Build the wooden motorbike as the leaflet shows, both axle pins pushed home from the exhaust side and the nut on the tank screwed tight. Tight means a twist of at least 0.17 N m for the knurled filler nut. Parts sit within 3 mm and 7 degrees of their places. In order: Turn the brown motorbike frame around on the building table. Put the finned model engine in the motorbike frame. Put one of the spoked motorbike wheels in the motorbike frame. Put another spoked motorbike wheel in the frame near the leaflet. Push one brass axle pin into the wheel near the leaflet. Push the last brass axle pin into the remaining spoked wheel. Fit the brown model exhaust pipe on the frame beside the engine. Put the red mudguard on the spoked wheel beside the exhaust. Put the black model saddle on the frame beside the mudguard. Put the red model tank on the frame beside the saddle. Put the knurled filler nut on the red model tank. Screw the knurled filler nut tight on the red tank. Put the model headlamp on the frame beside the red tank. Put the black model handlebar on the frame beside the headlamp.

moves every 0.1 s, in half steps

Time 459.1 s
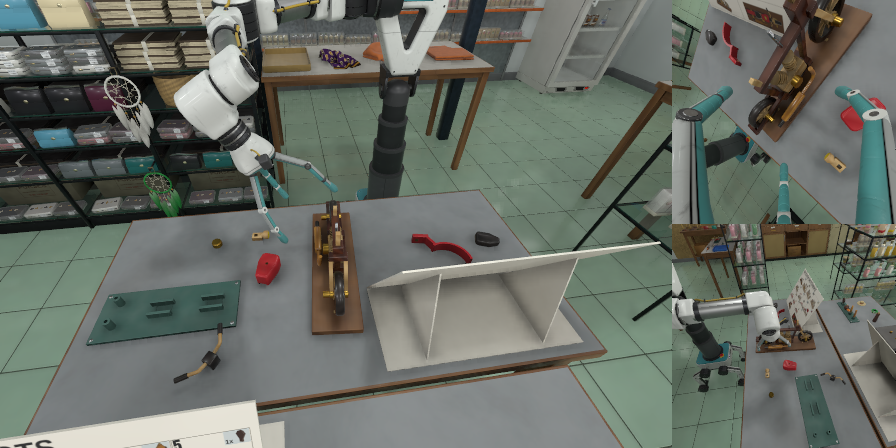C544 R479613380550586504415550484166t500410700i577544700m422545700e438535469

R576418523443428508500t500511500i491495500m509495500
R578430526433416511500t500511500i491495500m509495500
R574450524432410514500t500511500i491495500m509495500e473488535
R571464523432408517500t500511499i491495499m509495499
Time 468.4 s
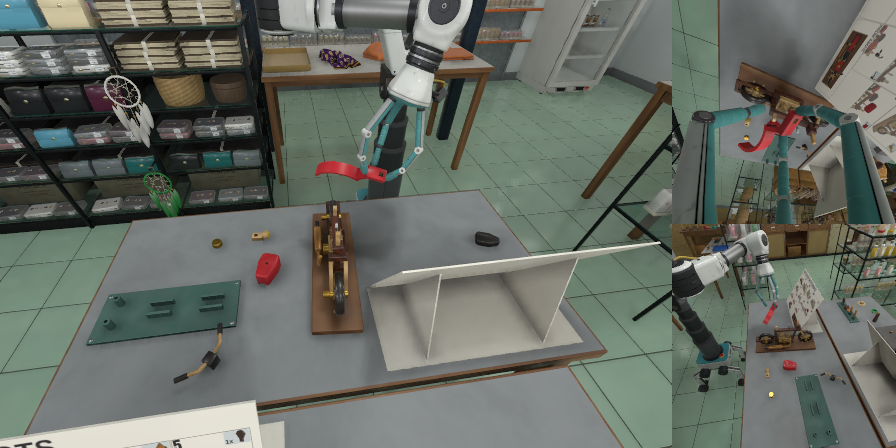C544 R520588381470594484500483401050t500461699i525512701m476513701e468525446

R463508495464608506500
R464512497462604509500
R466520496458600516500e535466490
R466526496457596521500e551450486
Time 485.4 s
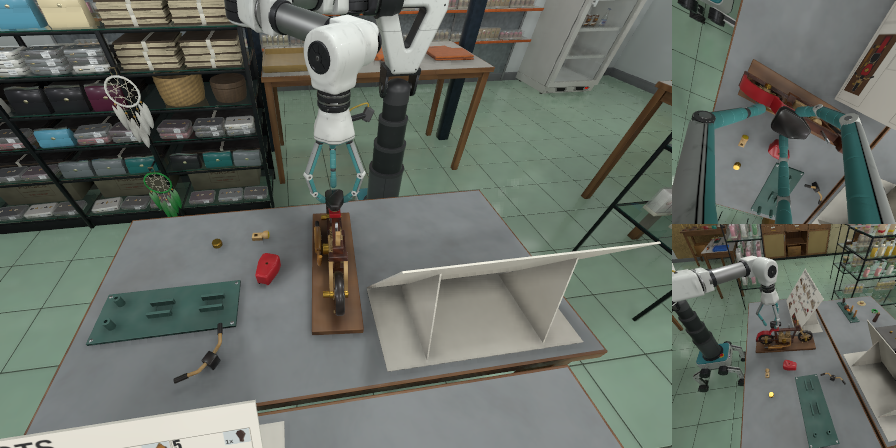C544 R498606381500600500506500400049t500461699i524513700m476513700e449524459

hold
R502496504
hold
R502498504
R505500504
R505504504500498500500
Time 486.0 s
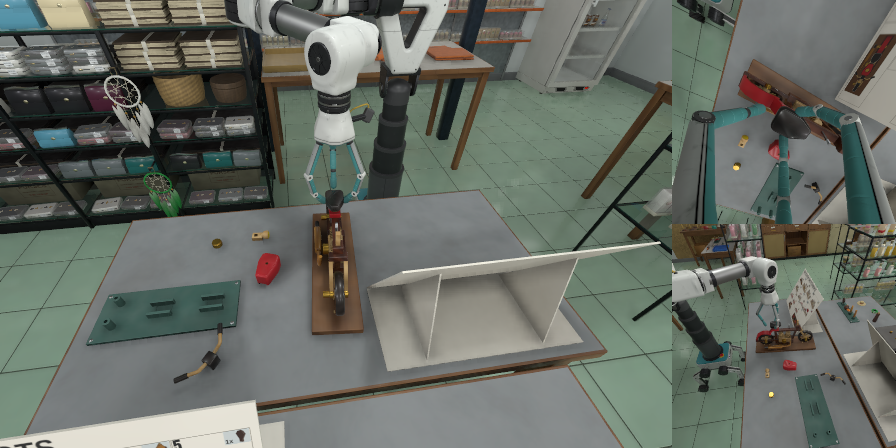C544 R498606381500600500506500400049t500461699i524513700m476513700e448524459

R505504504
R504504503
R502504504500500500500
R502506504
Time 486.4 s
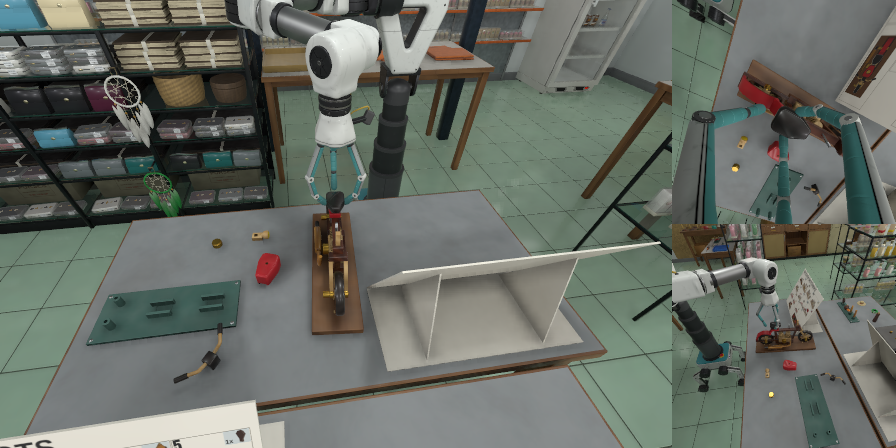C544 R498607381500600500506500400049t500461699i524513700m476513700e449525458

R502506504
R501504502
hold
Ri496499499m505499499
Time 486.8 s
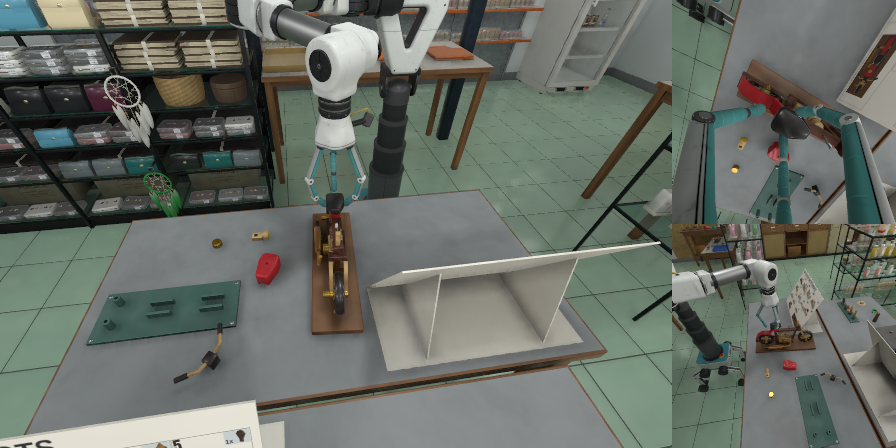C544 R498608381500600500506500400049t500461699i524512700m476513700e449525458

Ri493499499m507498499
Ri491499498m509498498
Ri487499497m513498497
R502498504i484498496m515497496
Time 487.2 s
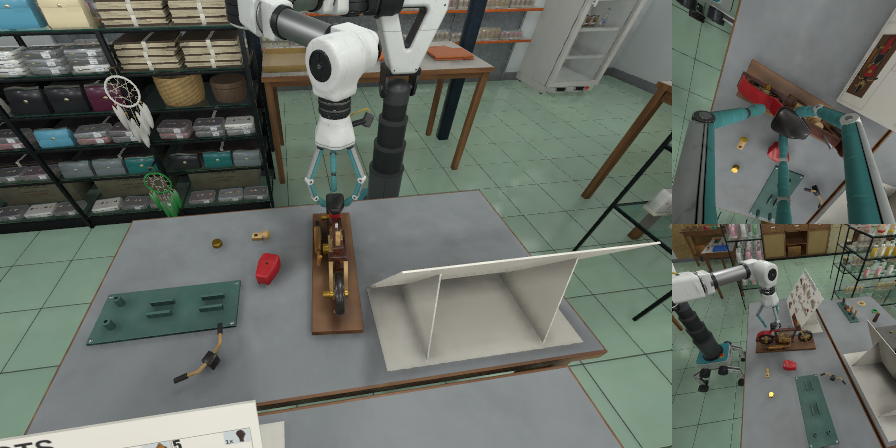C544 R498608381500600500506500400049t500461699i524513700m476513700e449525458

R502502504i482498496m518497496
R502506504
R502508504
R502506504
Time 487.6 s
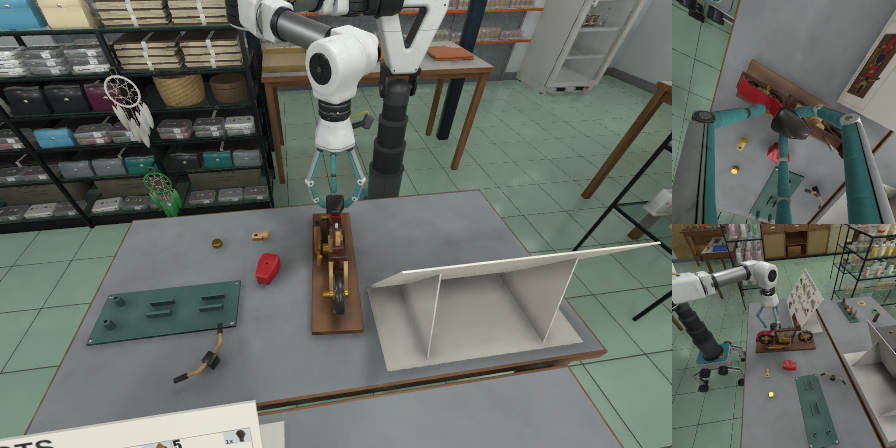C544 R498610381500600500506500400049t500461699i524513700m476512700e449526458

Ri495498499m505500499
R504500503i493498499m507500499
Ri490497498m510499498
Ri487497497m513499497
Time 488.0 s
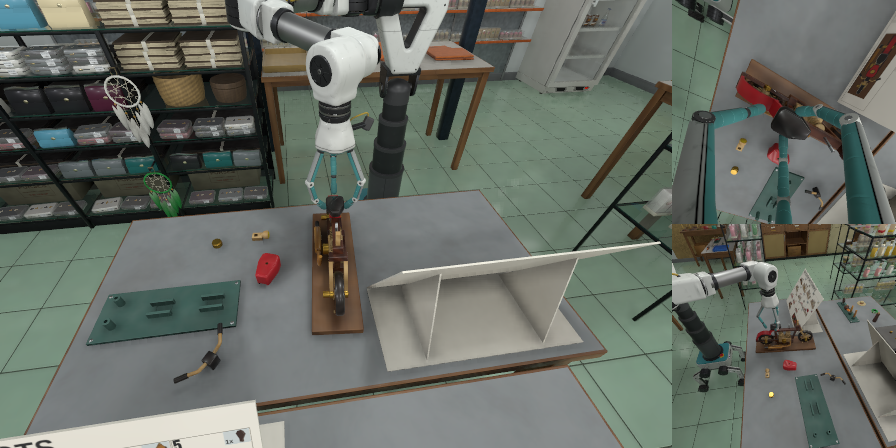C544 R498610381500600500506500400049t500461699i524512700m476513700e449526458

Ri484497496m516498496
Ri482497495m519498495
Ri498503498m503504498
Ri503506499m497507499
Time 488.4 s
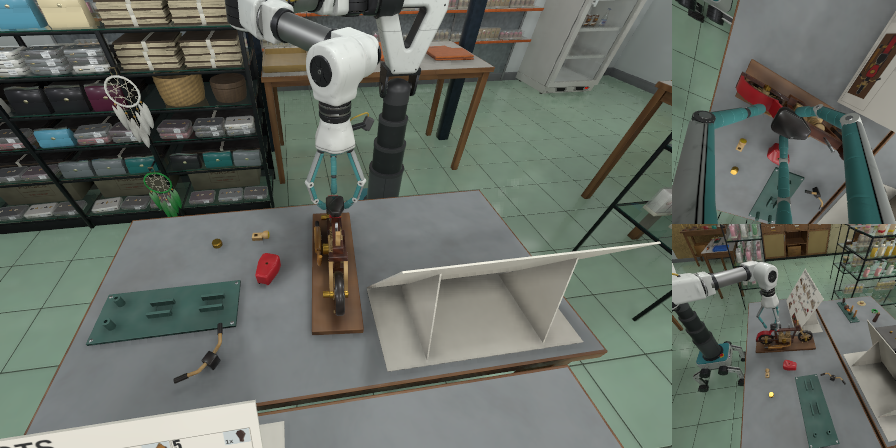C544 R498610381500600500506500400050t500461699i524513699m475514700e449526458

Ri509509499m492509499
R501496502i513509501m489508500
Ri506501501m493501501
Ri499497501m500497501
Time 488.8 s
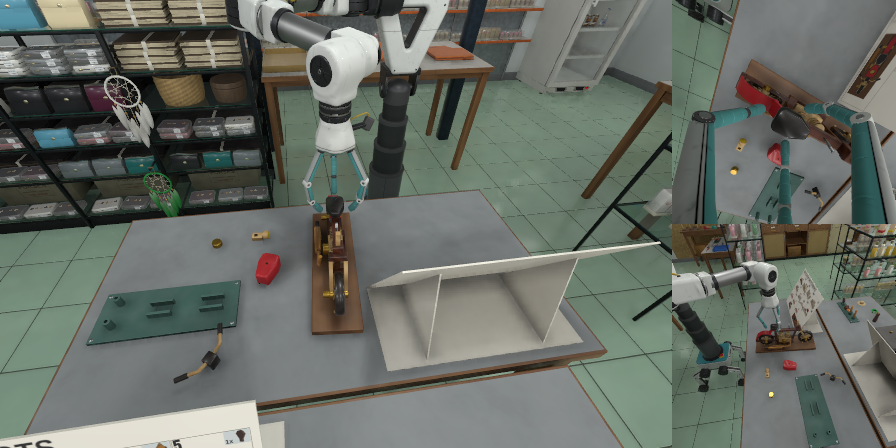C544 R498610381500600500506500400068t500461699i535521700m465522700e449526458

Ri496496500m504495500
hold
hold
hold
R502476504i502501500m498501500
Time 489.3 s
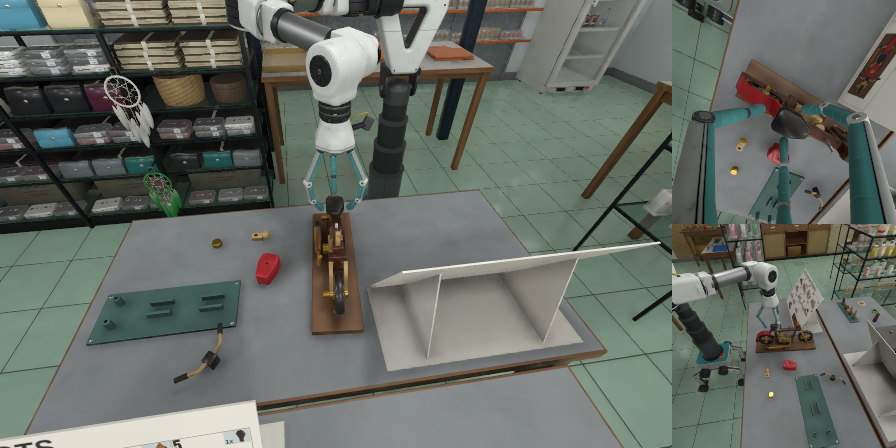C544 R498610381500600500506500400061t500461699i532518700m469518699e449526458

R500456500500506500500
R493440492502528499500
R482442483504554498500e510478493
R458452468506580499500e516478491
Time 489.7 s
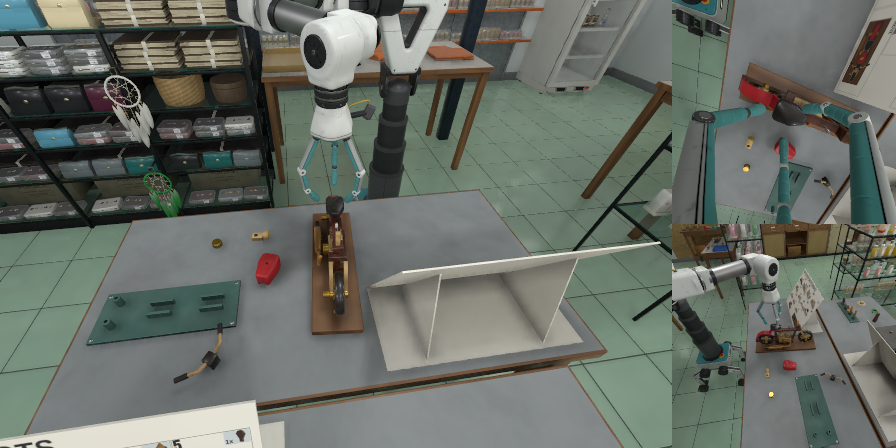C544 R497603380501600501494501400064t500461699i533519700m467519699e449524458

R434464458506598499500
R411482453504608500500
R393498449504612503500
R380520451504614503500
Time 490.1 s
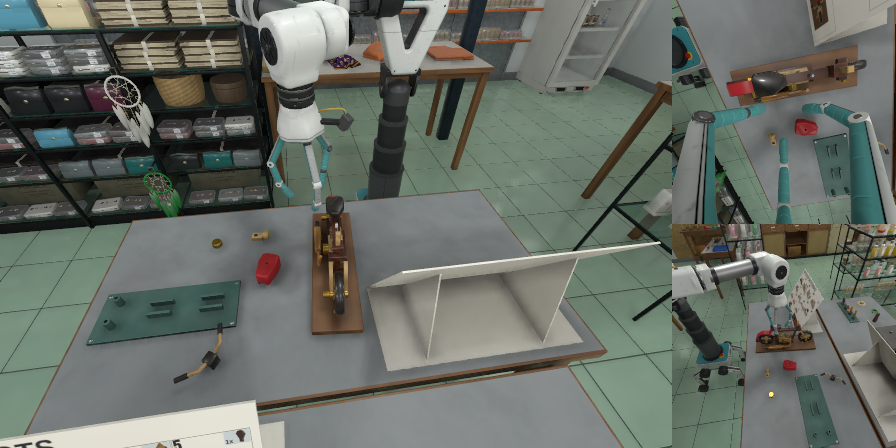C544 R481599371503600504433505426064t500461699i533519700m467519699e451522457

R374542452502614504500e520524482
R375566458500612504500e521530484
R382586466498610508500e525540480
R399606477496604509500e522552486
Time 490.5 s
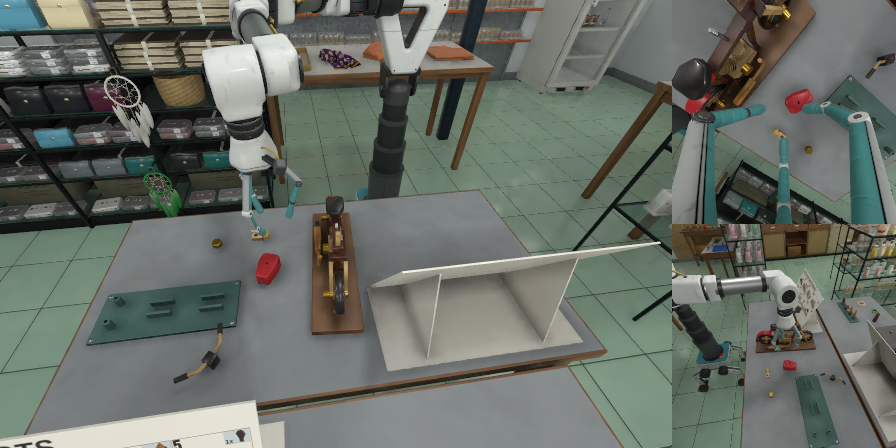C544 R463609364503600503404504474064t500461699i533519700m467519699e454526454

R419616489495594507500e519558485
R448610496494568506500
R470590500496542505500
R490558503
